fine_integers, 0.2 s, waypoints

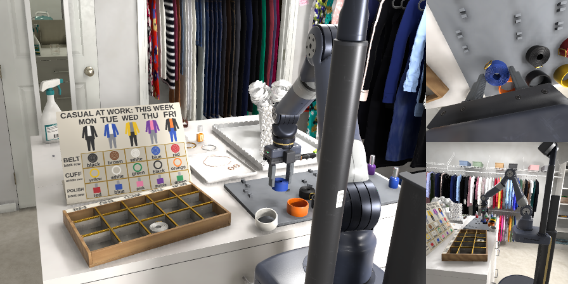R 471 -86 996, 0 0 -100, 6 -100 0, 53. Base. Camera -624 626 1592, 86 -37 -34, -39 -92 3
47145,-8612,99614,31383,1001,-61,5343,0,0,0

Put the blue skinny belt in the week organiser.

46645,-3871,100271,31397,42,-71,4356,-3,-12,-2
